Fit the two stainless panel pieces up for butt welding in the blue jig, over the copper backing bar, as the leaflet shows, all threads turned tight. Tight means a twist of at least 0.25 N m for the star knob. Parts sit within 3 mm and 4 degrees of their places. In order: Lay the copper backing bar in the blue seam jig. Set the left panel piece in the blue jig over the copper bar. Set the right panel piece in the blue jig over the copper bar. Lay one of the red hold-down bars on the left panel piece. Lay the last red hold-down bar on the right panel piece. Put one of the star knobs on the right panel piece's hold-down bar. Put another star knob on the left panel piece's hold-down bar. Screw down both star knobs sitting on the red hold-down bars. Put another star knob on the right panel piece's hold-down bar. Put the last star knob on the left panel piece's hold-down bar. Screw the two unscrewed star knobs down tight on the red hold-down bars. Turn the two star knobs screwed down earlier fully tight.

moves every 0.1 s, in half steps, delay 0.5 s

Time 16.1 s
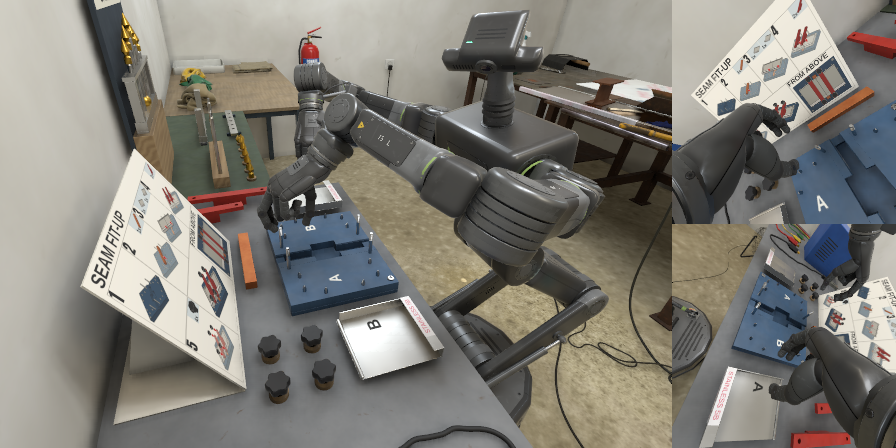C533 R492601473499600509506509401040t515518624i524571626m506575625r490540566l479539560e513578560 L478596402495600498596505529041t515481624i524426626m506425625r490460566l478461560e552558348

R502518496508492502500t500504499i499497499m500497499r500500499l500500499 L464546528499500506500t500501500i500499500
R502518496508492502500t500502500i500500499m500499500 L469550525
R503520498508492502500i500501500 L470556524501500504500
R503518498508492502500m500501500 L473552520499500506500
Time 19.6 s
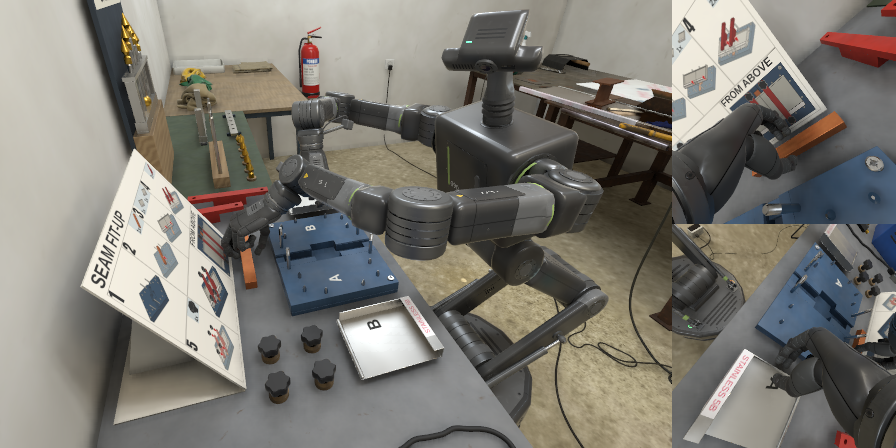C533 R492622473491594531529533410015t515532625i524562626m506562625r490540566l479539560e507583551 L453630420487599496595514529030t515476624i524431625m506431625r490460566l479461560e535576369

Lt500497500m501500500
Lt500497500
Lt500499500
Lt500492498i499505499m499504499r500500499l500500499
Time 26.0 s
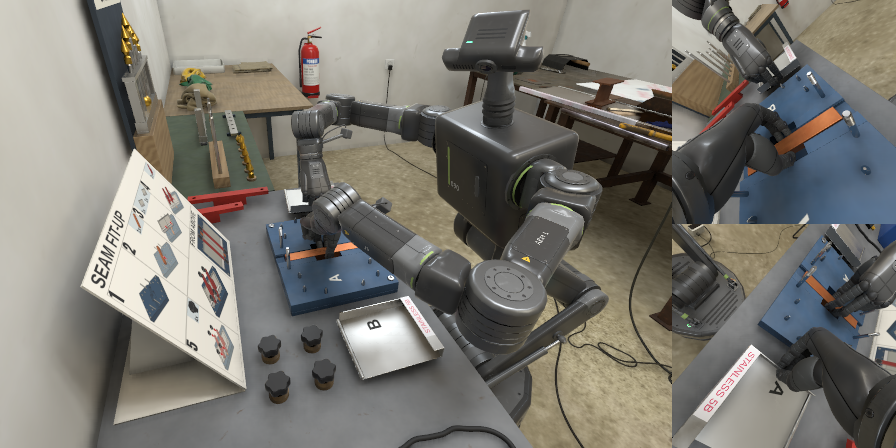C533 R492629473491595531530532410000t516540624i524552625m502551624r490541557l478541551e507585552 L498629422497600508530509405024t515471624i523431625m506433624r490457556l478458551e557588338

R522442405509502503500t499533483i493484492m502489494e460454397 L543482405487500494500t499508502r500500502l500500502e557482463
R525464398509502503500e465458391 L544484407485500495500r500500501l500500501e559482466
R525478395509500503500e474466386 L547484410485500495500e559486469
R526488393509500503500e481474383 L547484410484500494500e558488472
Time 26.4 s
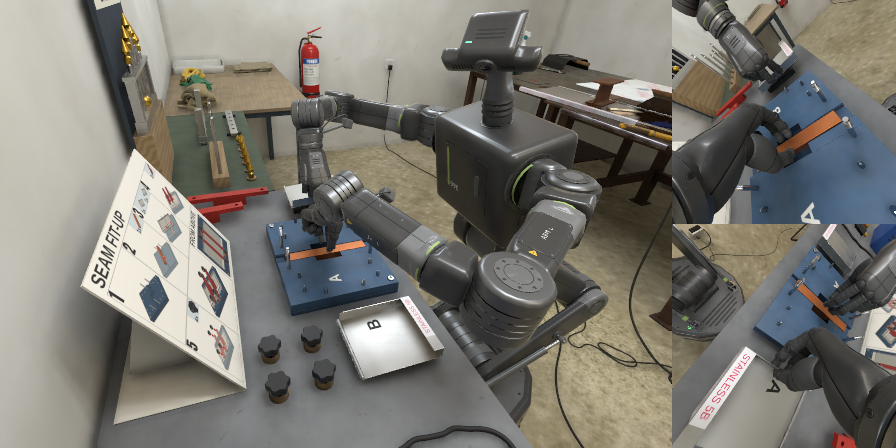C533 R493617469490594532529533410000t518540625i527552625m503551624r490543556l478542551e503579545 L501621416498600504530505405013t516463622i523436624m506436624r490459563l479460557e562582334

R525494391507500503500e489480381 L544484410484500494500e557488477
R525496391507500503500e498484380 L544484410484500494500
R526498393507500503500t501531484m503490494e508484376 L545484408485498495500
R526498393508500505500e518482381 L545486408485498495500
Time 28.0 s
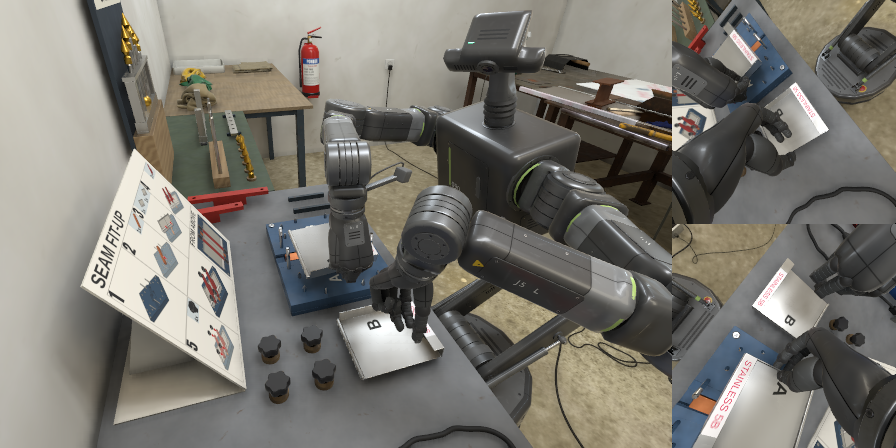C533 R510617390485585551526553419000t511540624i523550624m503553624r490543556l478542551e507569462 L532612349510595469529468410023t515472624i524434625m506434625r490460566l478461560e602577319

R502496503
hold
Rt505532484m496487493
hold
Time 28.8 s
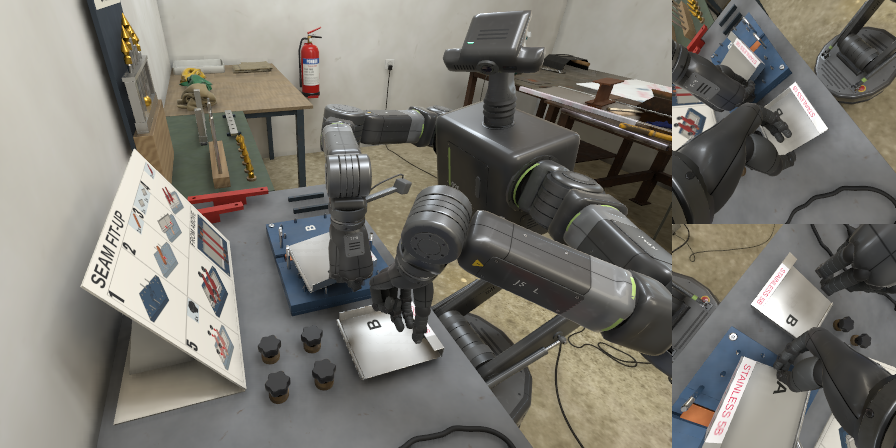C533 R510619390485585550525553419000t511540624i523549624m509553624r490543556l478542551e507569462 L532611349510595469529467410023t515472624i524434625m506434625r490460566l478461560e602577319

hold
hold
R502494503503506505500
R504494502501510509500t508532483m498485491
R505496504500514512500
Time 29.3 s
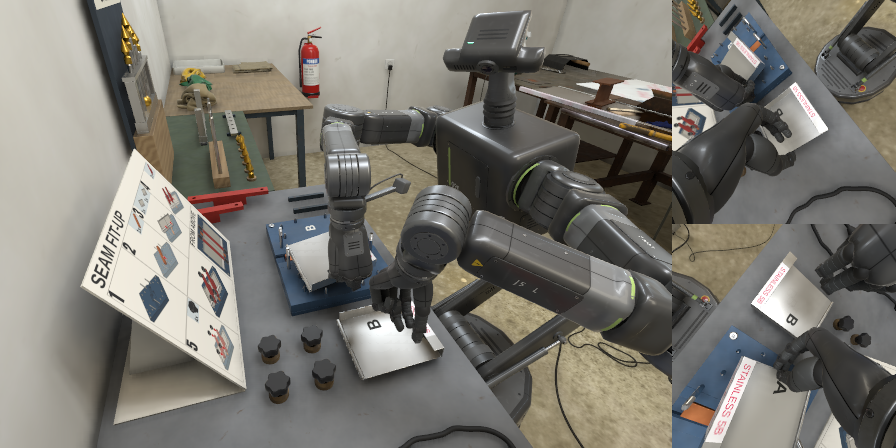C533 R510619391485585550525552419000t511540624i524550624m508553624r490543556l478542551e507569463 L532612349510595469529467410023t515472624i524434625m506434625r490460566l478461560e601577319

R505496504500514512500
R504496502501512509500
R503496501502510506500
Rt507532483i496486494
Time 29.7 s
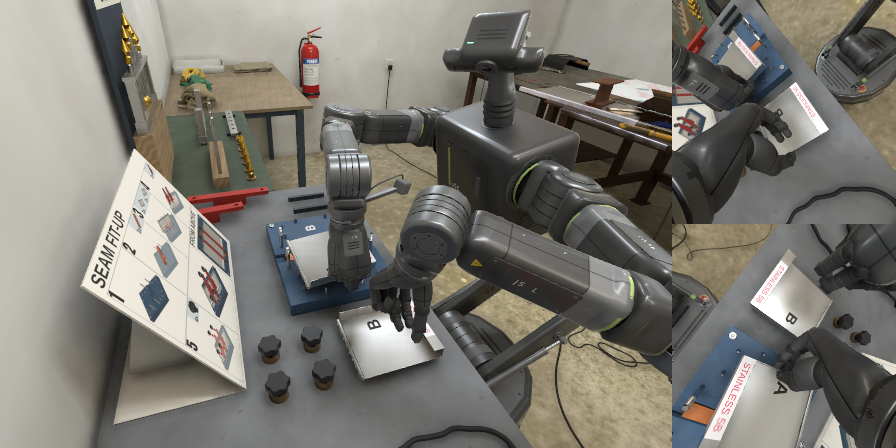C533 R510619391484584551521554418000t511540624i524550624m506553624r490543556l478542551e507569463 L532612349510595469529467410023t515472624i524434625m506434625r490460566l478461560e601577319

R502496503
hold
hold
hold
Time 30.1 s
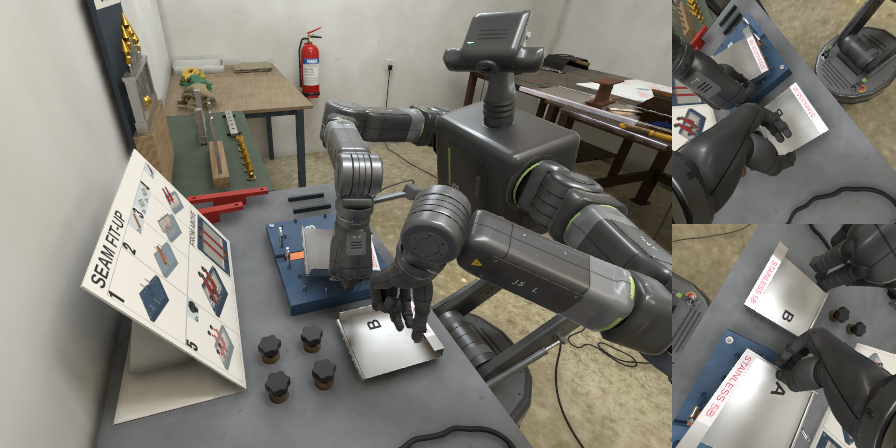C533 R510619391484584552510554417000t513540624i524552625m504552623r490543556l478542551e507567463 L532612349510595469529467410023t515472624i524434625m506434625r490460566l478461560e601577319

R502498503506482487500e507506488
R501500502509468473500
R500512500506478472500
R501520502504498481500 L499496503
R501520504
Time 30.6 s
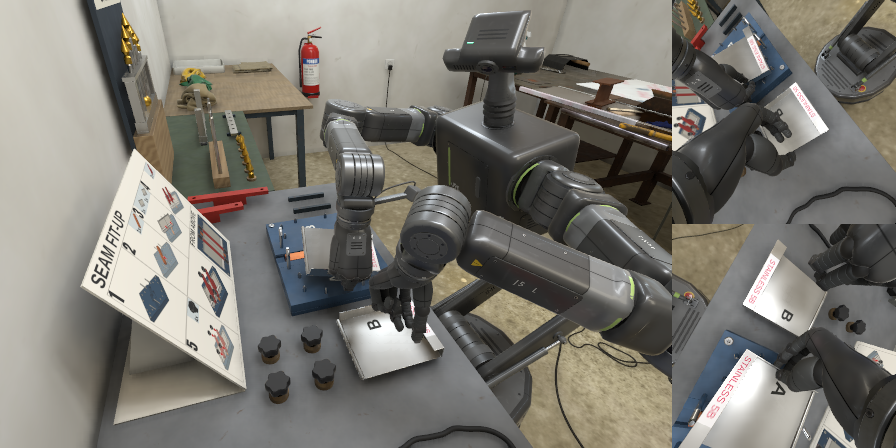C533 R510619391484583553510554417000t513540624i523551625m504552623r490543556l478542551e507567463 L532612349510595469529467410023t515472624i524434625m506434625r490460566l478461560e601577319

R501512502501502497500
R502504499497500499500
R503496498492500498500
R501494502482500495500
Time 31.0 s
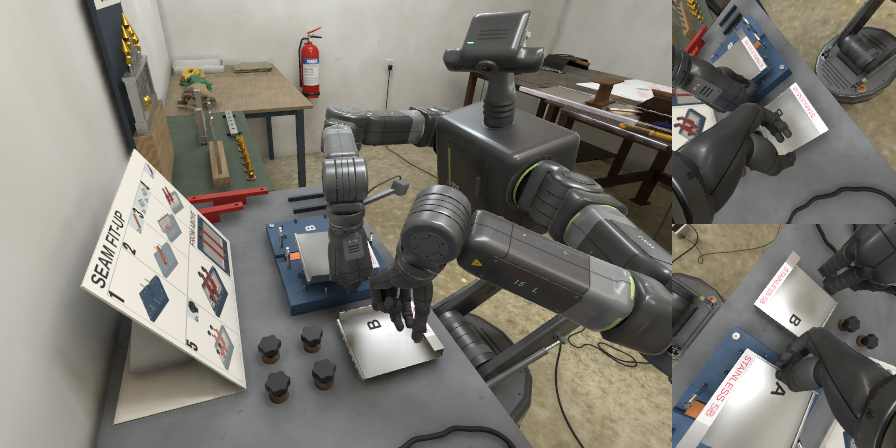C533 R510622391490584554530554421000t514540624i523552625m504552623r490543556l478542551e508572461 L532612349510595469529467410023t515472624i524434625m506434625r490460566l478461560e601577319

R500494507474500493500
R501494509473502491500
R500494507478502493500
R501494504488500496500
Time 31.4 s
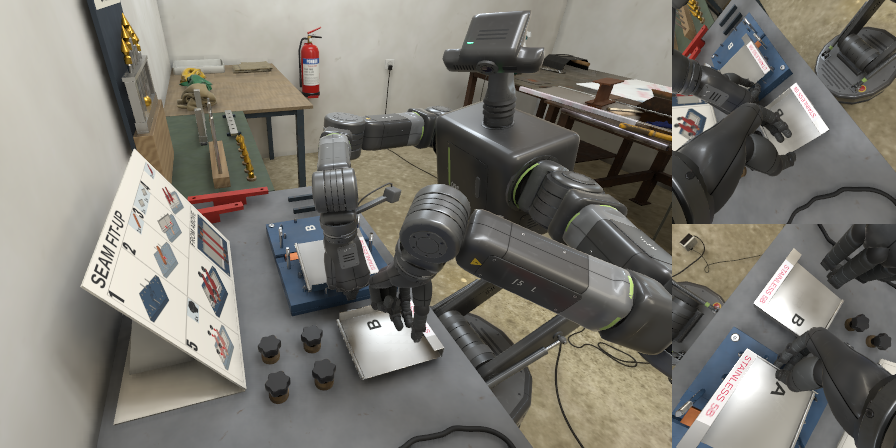C533 R510624390493585553530552420000t513540624i523551625m504552623r490543556l478542551e507574462 L532611349510595469529467410023t515472624i524434625m506434625r490460566l478461560e601577319

hold
hold
hold
R503498501500500500500t504526488i497489495m501489493
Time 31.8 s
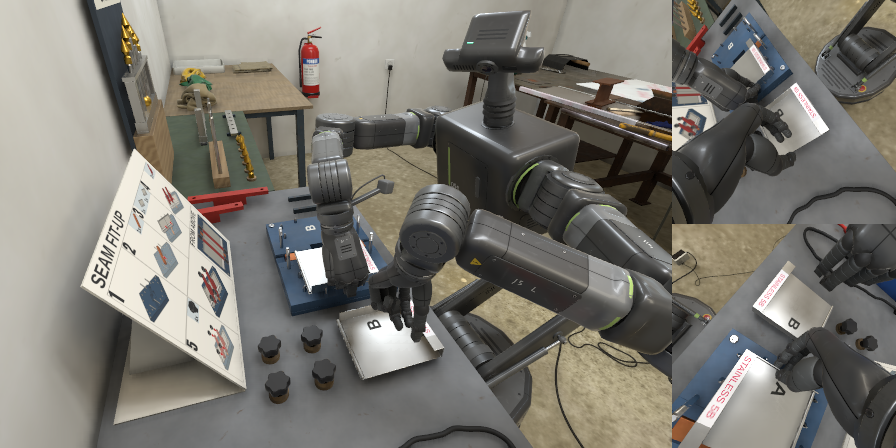C533 R510624391498593537532535412000t513540624i523551625m504551623r490543556l478542551e501578472 L532611349510595469529467410023t515472624i524434625m506434625r490460566l478461560e601577319

Rt501509497i499496499m501496498
Rt500499500i500501500m500501500
Ri501502500m500502500
Rt501499500i500502500m499503501
R501492502t501502499i500501500m500501500
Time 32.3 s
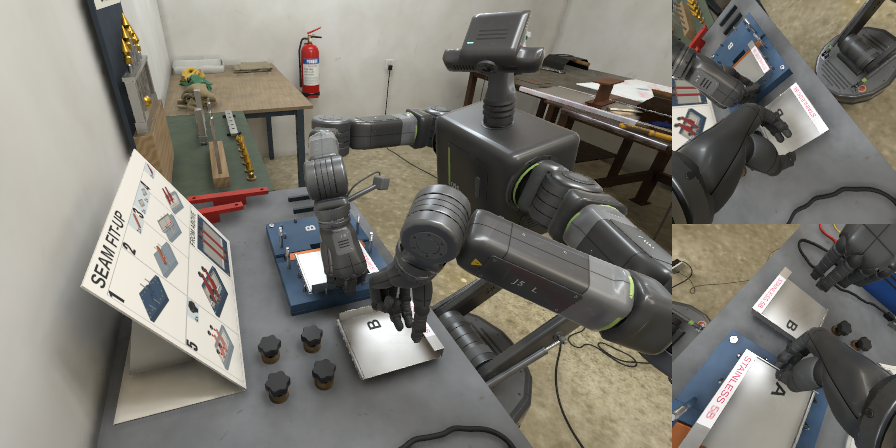C533 R510624391499594533533532411000t513540624i523551625m504551623r490543556l478542551e501578473 L532611349510595469529467410023t515472624i524434625m506434625r490460566l478461560e601577319

R499470503498500501500t501499499i500503500m500503500e503472501
R494442509t501493499i500510500m500510501r500498504l501498502e503446505 L500498507t500497500i500503500m500502501
R475424524495498503500t501486499i500514500m501517502r500499503l500499503e498442523 L494504528t500496500i500505500m500504501
R454426539491498508500t501484500i500515500m502519502r500498507l501498505 L485512555t500498500i500502500m500502500
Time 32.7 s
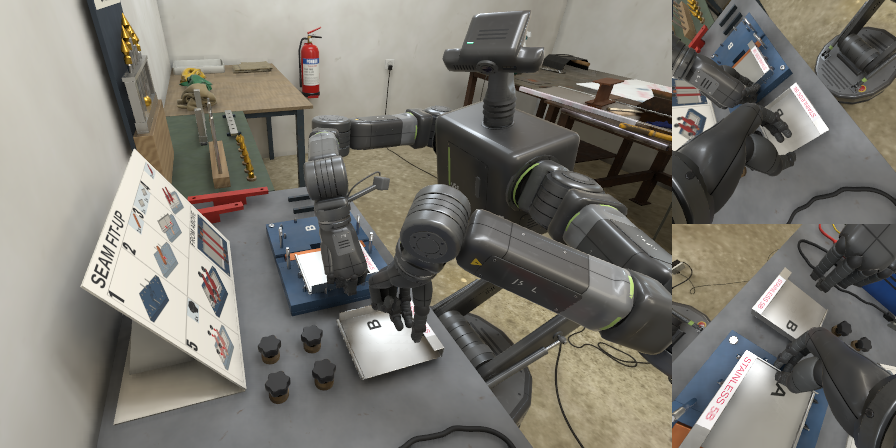C533 R511624391500594533533532411001t513536625i523552625m504552623r490543556l478542551e501578473 L532611349510595469529467410023t515472624i524434625m506434625r490460566l478461560e601577319

R433442555489498509500i500513500m502512501l500499504 L477520582t501493498i500503499m500503498l501500499
R421464566489496509500r500500504 L469524596t500499500i500501500m500502500l501500500
R416480569489496509500m501501500r500500502l500500502 L471524595t500497499i500502499m500503499e434498516
R415490567488496510500r500500502e484506570 L475522586t500493498i499504499m500504499r500500498l500499498e443494518
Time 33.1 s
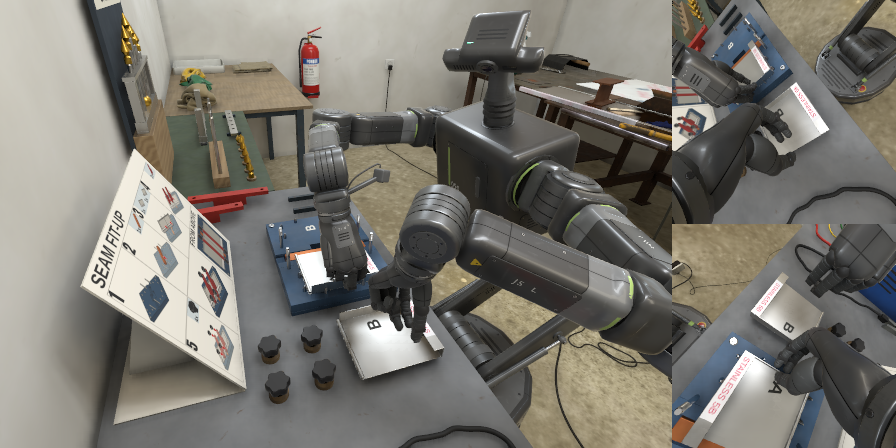C533 R509617392499595533533531411011t514533624i523559625m504559624r490542558l478541552e501570475 L532612350510595469529468410020t515471624i524436625m506435625r490460566l478461560e600577319

R416494569488496510500l501500502e488508570 L484524560t501489497i499506499m500506498r500500497l501500497
R416494569489498509500r500500502e492512565 L492526536t501492498m500504499l501500497
R416498569489498509500e493516559 L498520516t499507502i501496501m500496501r500500502l500500502
R413498568489496509500 Lt499510503m500495502r500500502l500500502
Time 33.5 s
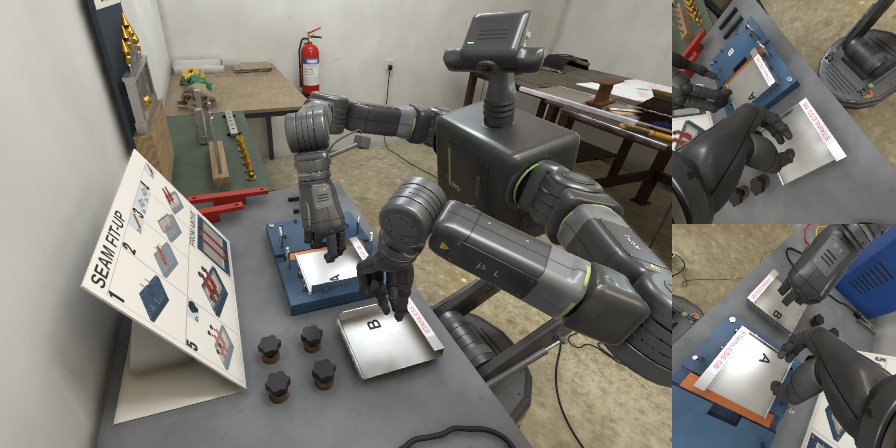C533 R494606403492597525533526409040t515520624i523574625m506574625r490541563l478540557e497568489 L526616367511594469529467410013t515466624i524439625m506439625r490460566l479461559e588577321

R413498568489496509500 Lr500500502
R414498570489498509500 Lr500500501l500500501
R414498570489498509500
R416498569489496509500e502508529
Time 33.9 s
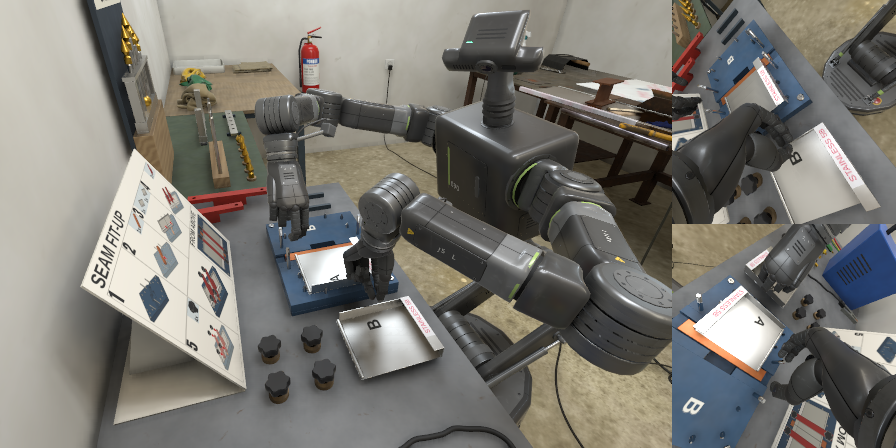C533 R476606416485597516534521408041t515519624i523574625m506574625r490541566l479539559e494570503 L523622378510594469529467410000t516457621i523444624m506444623r490460563l479461557e582577323

R413498568490496511500
R415498567490498511500
R416502569489498509500
R418504568488496510500
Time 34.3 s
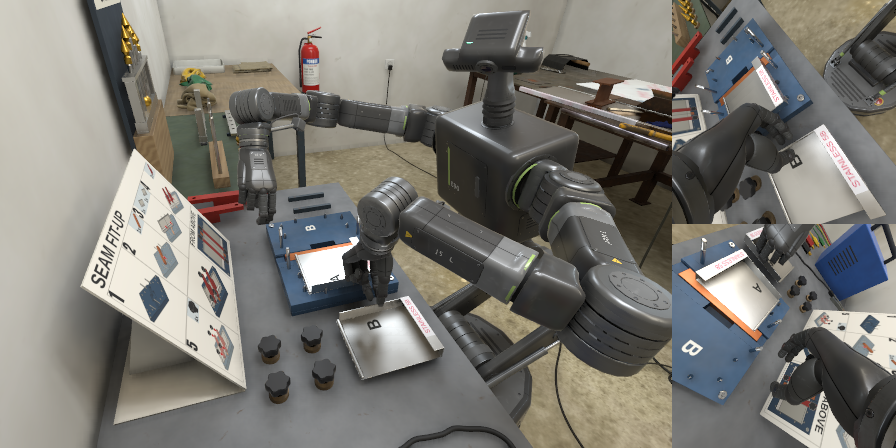C533 R457606430478597508534515407041t515519624i523574625m506574625r490541566l479539559e494574512 L523622378510595469529467410013t515467624i524438625m506439625r490460565l479461559e582577323

R417514566489496512500
R422528563489496512500
R433544555489498509500
R451554542491498508500
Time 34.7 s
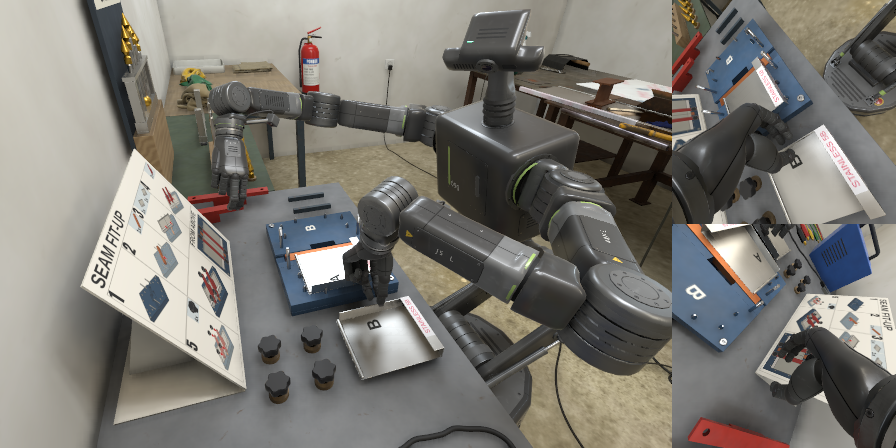C533 R438606444471596500536511407041t515519624i523574625m506574625r490541566l479539559e494575516 L523622378510595469529467410014t515467624i524438625m506439625r490460566l479461559e582577323

R471552526495498508500
R486542511
R496522505499500503500
R501506502
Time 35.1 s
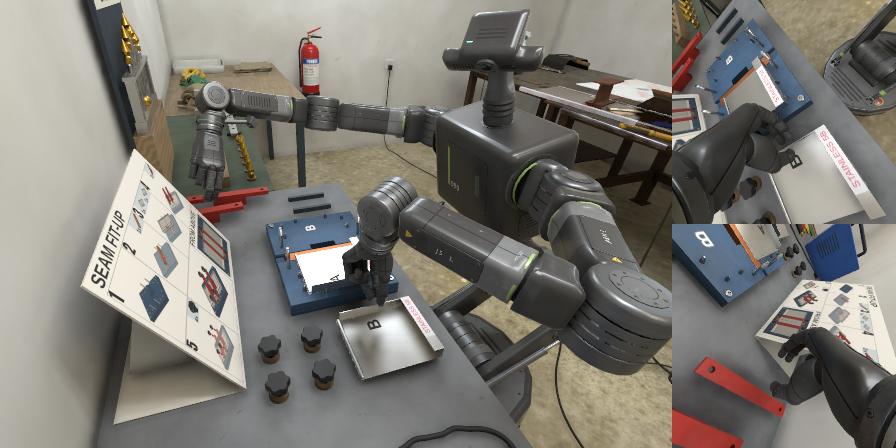C533 R420610457465593490538505407041t515519624i523574625m506574625r490541566l479539559e494578512 L523622378510595469529467410014t515467624i524438625m506439625r490460566l479461559e582577323

hold
hold
hold
hold
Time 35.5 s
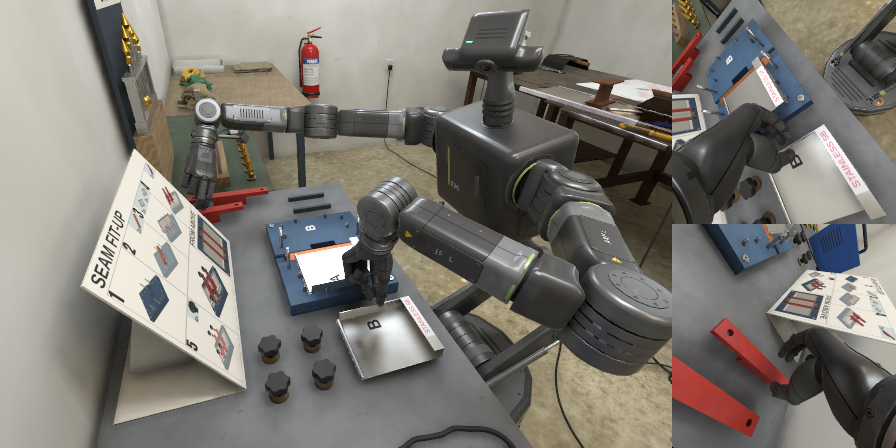C533 R414621462462591487538503408041t515519624i523574625m506574625r490541566l479539559e493582509 L523622378510595469529467410014t515467624i524438625m506439625r490460566l479461559e583577323

hold
R507496500 L503500501
hold
R506498501
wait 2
L500510500
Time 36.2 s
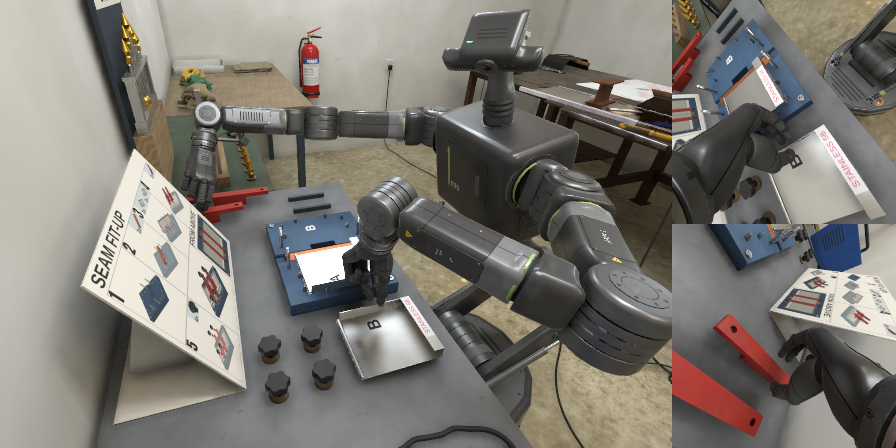C533 R414621461461591487538503408041t515519624i523574625m506574625r490541566l479539559e494582509 L523622378510595469529467410014t515467624i524438625m506439625r490460566l479461559e583577323

L500524500t500497500i500502500m500502500
L503528501t500495500i500504500m500505500
L503522501i500504500
L503512501t500496500i500505500m500505500
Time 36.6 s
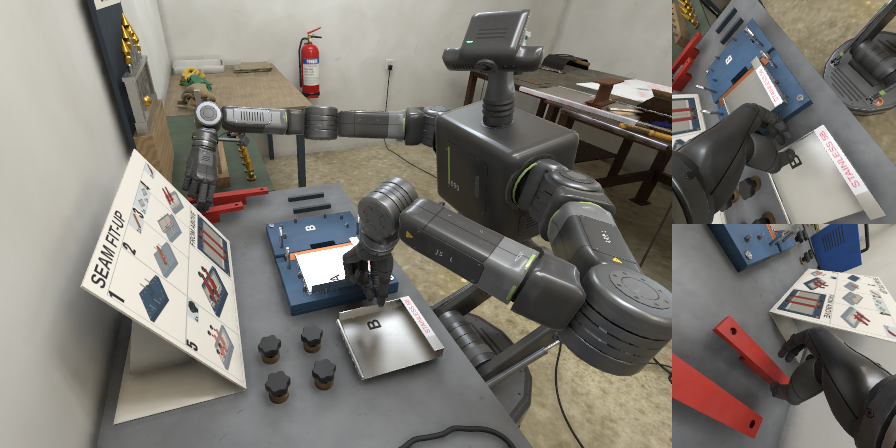C533 R414621461461591487538503408041t515519624i523574625m506574625r490541566l479539559e494583510 L523623378510595469529467410014t515467624i524438625m506439625r490460566l479461559e583577323

Lt500496500i500505500m500505500
Lt500496500i500505500m501500500
Lt500496500i500505500m500499500
Lt500494498i499503499m500504498
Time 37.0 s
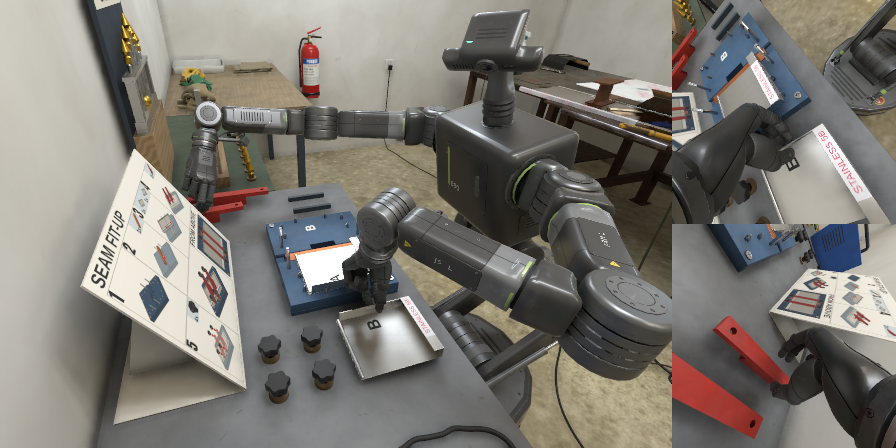C533 R414621461461591487538503408041t515519624i523574625m506574625r490541566l479539559e494583510 L523628378510595469529467410006t515463624i524442625m506443625r490460566l479461559e583579323

Lt502482492i498508496m499510495r500500498l500500498
L501494502t504471485i496513493m499515492r500500497l501500497
L501470504499500498500t504470484i496514493
L497442509m498515493r500500497l501499497
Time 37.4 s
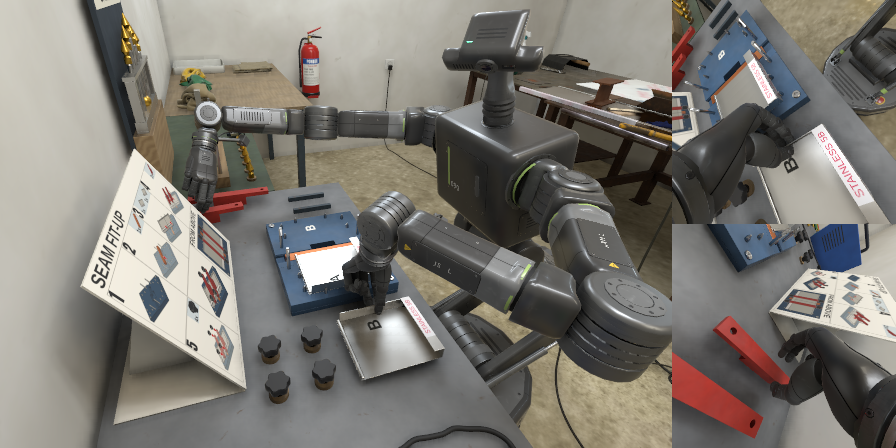C533 R414621461461591487538503408041t515519624i523574625m506574625r490541566l479539559e494583510 L523629378510595469529467410001t515461625i524446626m507445625r490460566l479461559e583580323

L490422528496500501500m496515492r500500497
R504498502 L481416551493500500500l500500498
L471424573492500498500m502513493r500500497l500500498e421452544
L462440589491500497500e409452559
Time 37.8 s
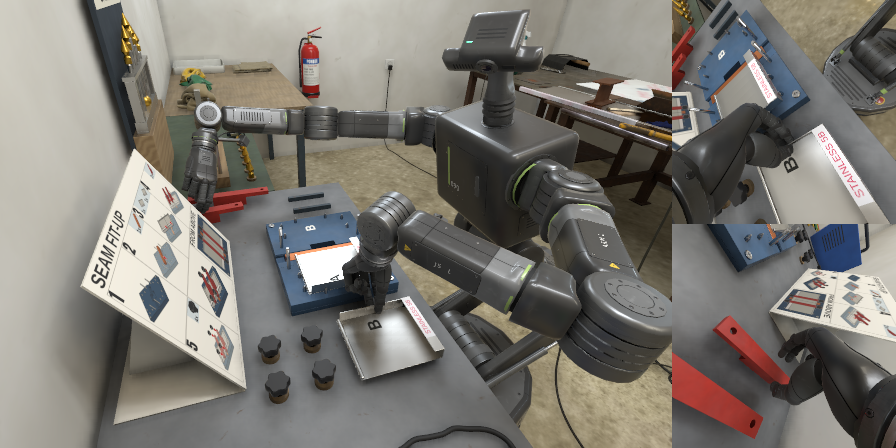C533 R414621461461591487538503408041t515519624i523574625m506574625r490541566l479539559e494583510 L523627378511595469529467410000t516459624i522448624m509446625r490460563l479461557e583579323

L461462597491500497500t502470484i499515493m503509494r500499497l500499498e407460570
L458476601492500498500e411468577
L458490604492500498500e416474583
L458496604492500498500t501470485i498514494m500512494r500499499l500499499e420478593
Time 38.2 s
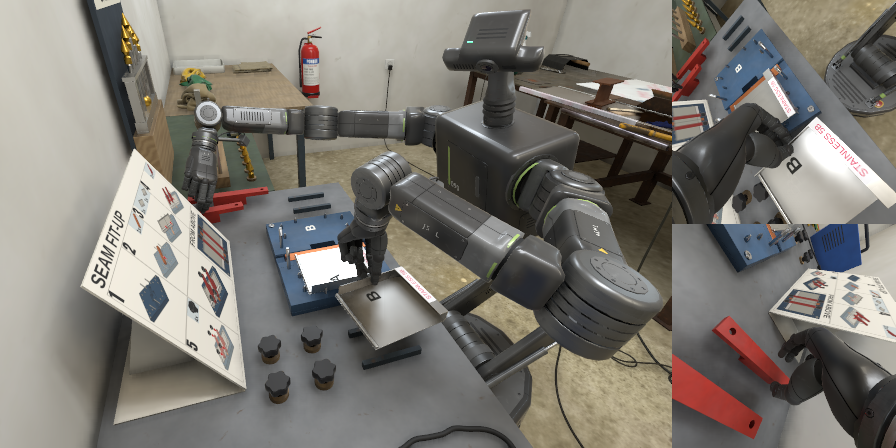C533 R414621461461591487538503408041t515519624i523574625m506574625r490541566l479539559e493583510 L519611387511594466529465411000t516459624i521446625m502450624r490460560l479460554e572571329

L458496604492500498500e426484598
L458498604492500498500e433486606
L458498601492500498500t500470484i496513494m503512493r499499499l500499499e440490610
L458498601492500498500e449490616
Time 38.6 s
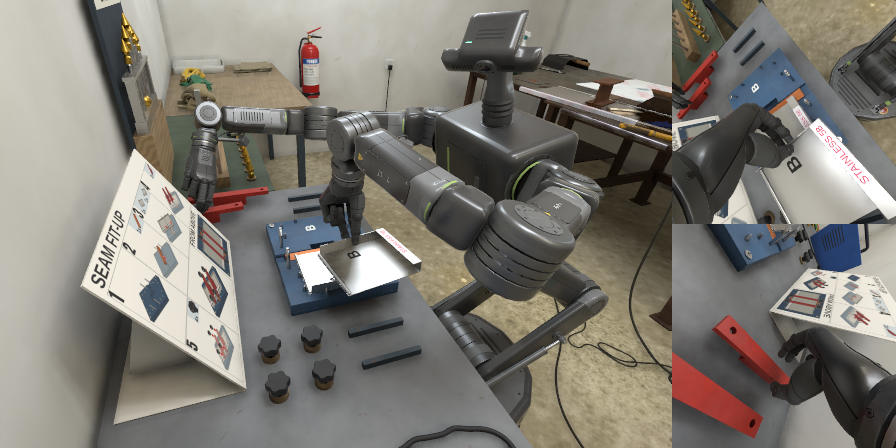C533 R414621461461591487538503408041t515519624i523574625m506574625r490541566l479539559e493583510 L510606408513591461528459413000t516459624i523447624m506447624r490459557l478459552e554564344

L458504601492500498500e457496621
L461512597493500500500e466504620
L465530582493500500500e477516603
L474546562494500499500e484526582
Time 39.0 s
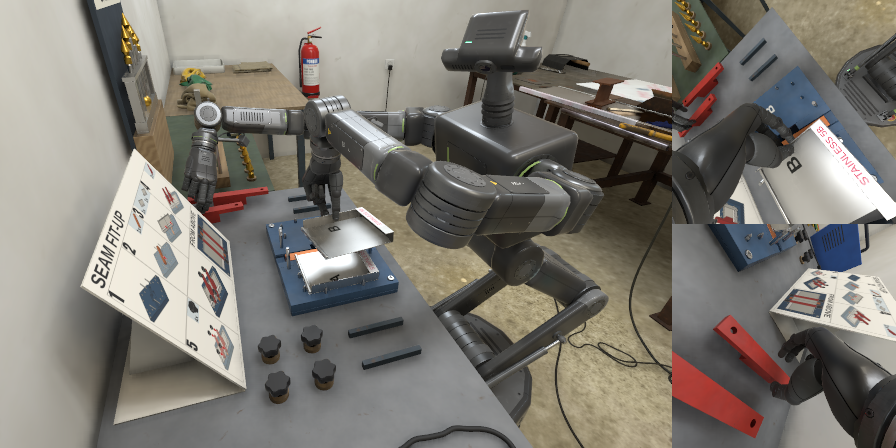C533 R414621461461591487538503408041t515519624i523574625m506574625r490541566l479539559e493583510 L500606430515589456527454416000t517460624i525447625m502449624r490458557l478458551e539561366

L486550533t498470484i496514494m503512493e488528548
L496542512
L500522500498500501500
L502506499
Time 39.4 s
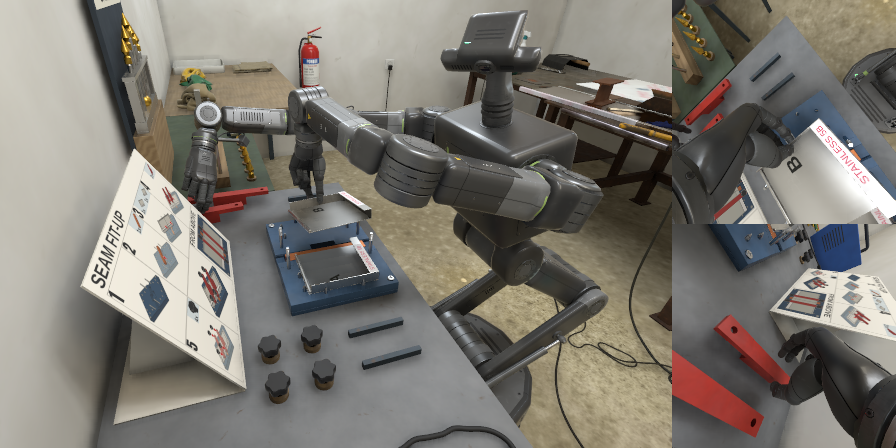C533 R414621462461591487538503408041t515519624i523574625m506574625r490541566l479539559e493583510 L491610450516586451527449419000t516459624i524447625m502449624r489458556l478458551e532561390

hold
Lm501512494
hold
hold
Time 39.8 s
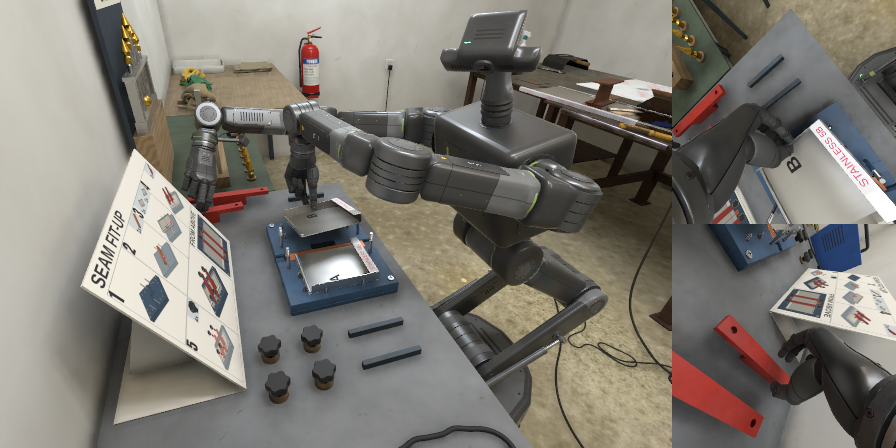C533 R414621461461591487538503408041t515519624i523574625m506574625r490541566l479539559e493583510 L489619455517585450527448419000t515459624i523447625m504448624r489458556l478458551e530566395

L503496498497500499500t498470484m498511494
hold
R506504498 L504498499497508499500t501470484i498510495
R506518498 L506506498494520502500
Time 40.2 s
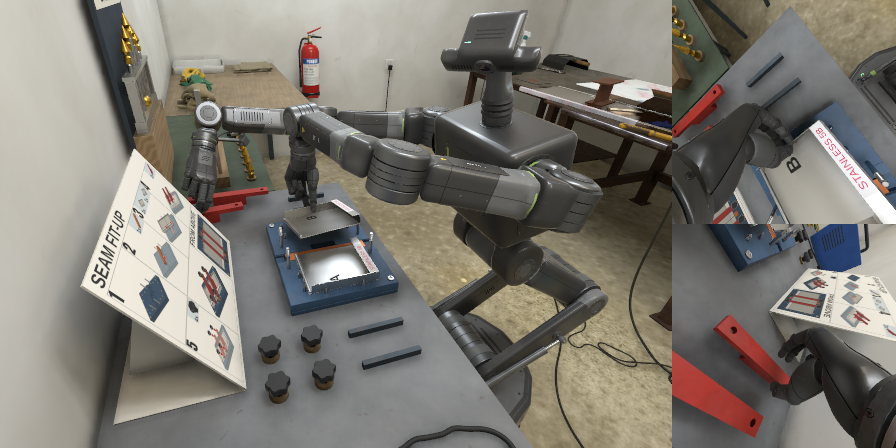C533 R414621462461591487538503408041t515519624i523574625m506574625r490541566l479539559e493583510 L489619455516585450527448419000t515460624i522448625m508448625r489458556l478458551e530566396

R506528498502502499500t500504500i500496500m500495500 L506514498495522503500
R505528497 L504518499t503470485m496513493
R505518497t500504500i500496500m500495500 L503518498
Rt500503500i500496500m500495500 L503516498
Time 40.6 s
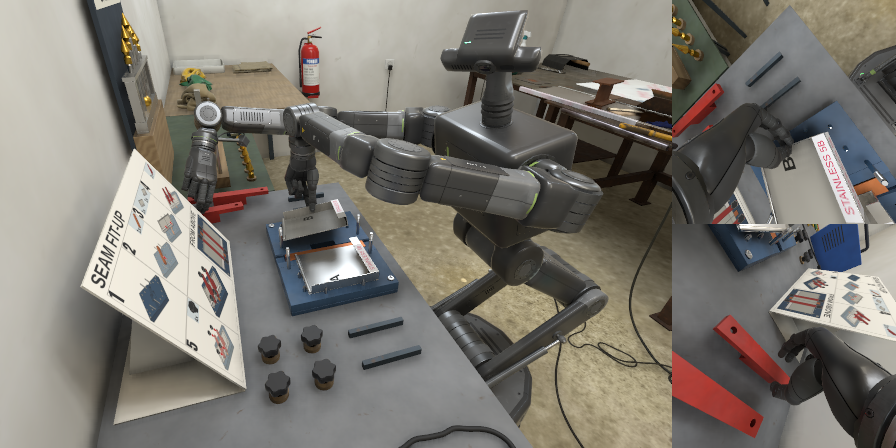C533 R414622461461591487538503408041t515519624i523574625m506574625r490541566l479539559e493583510 L489619455516585449525447419000t512459624i522449624m509446625r489458556l478458551e530566396

Rt500503500i500496500m500495500 L502510499
Rt500503500i500496500m500495500 L501510502503500501500
Rt500503500i500496500m500500499 L500508500511500502500
Rt500503500i500496500m500500499 L501506497523500506500
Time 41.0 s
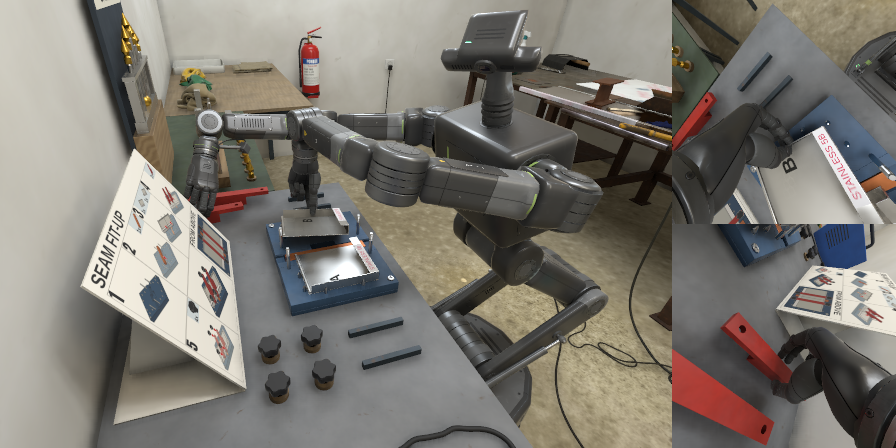C533 R414628461462592488538503407033t515523624i523570625m506570625r490541566l479539559e494586511 L489623455509584447518446418000t513460624i522449624m508447625r489458556l478458551e530568396

Rt500503500i500498500m500501500 L503506493529500508500
Rt500499500i501500500 L503506491526500507500t504469484i499509496
Rt501510497i500494498m500495498r500500499 L503506493518500505500e506516458
Rt502522493i499488496m499489496r500500497l500500497 L502508496508500502500
